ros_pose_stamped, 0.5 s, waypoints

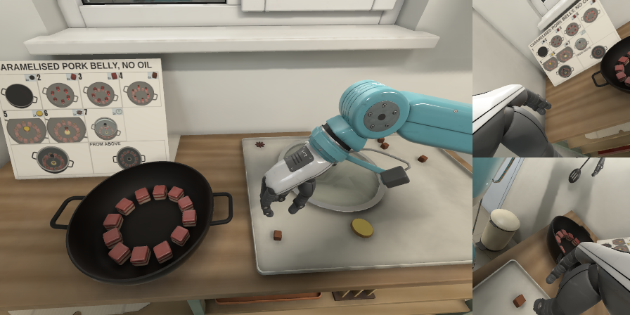R 394 -216 96, 0 -1 -100, 29 96 -1, 16, tips 15 25 125, 16 69 126, 6 43 74. L 410 330 264, 0 0 -100, -100 0 0, 96, tips 15 12 123, 21 -106 124, 4 -106 125. Base. Head -26 42. Camera 217 -36 437, 68 -32 -66, -43 -90 0
right_pose: {position: {x: 0.3942, y: -0.2158, z: 0.0956}, orientation: {x: 0.146, y: 0.989, z: -0.003, w: 0.001}}
right_gripper: {position: 0.0160}
right_thumb: {thumb_x: 0.0154, thumb_y: 0.0251, thumb_z: 0.1245}
right_index: {index_x: 0.0155, index_y: 0.0691, index_z: 0.1256}
right_middle: {middle_x: 0.0060, middle_y: 0.0432, middle_z: 0.0744}
left_pose: {position: {x: 0.4099, y: 0.3301, z: 0.2640}, orientation: {x: -0.707, y: 0.707, z: 0.001, w: 0.001}}
left_gripper: {position: 0.0960}
left_thumb: {thumb_x: 0.0152, thumb_y: 0.0120, thumb_z: 0.1231}
left_index: {index_x: 0.0212, index_y: -0.1057, index_z: 0.1242}
left_middle: {middle_x: 0.0041, middle_y: -0.1062, middle_z: 0.1253}
base: {forward: 0.0000, left: 0.0000, turn_left: 0.000}
head: {pan: -0.447, tilt: 0.725}

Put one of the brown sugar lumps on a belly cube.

right_pose: {position: {x: 0.3904, y: -0.2260, z: 0.0836}, orientation: {x: 0.129, y: 0.992, z: 0.001, w: 0.003}}
right_gripper: {position: 0.0139}
right_thumb: {thumb_x: 0.0154, thumb_y: 0.0270, thumb_z: 0.1245}
right_index: {index_x: 0.0146, index_y: 0.0672, index_z: 0.1254}
right_middle: {middle_x: 0.0060, middle_y: 0.0442, middle_z: 0.0744}
left_pose: {position: {x: 0.4102, y: 0.3303, z: 0.2638}, orientation: {x: -0.707, y: 0.707, z: 0.002, w: 0.001}}
head: {pan: -0.444, tilt: 0.726}
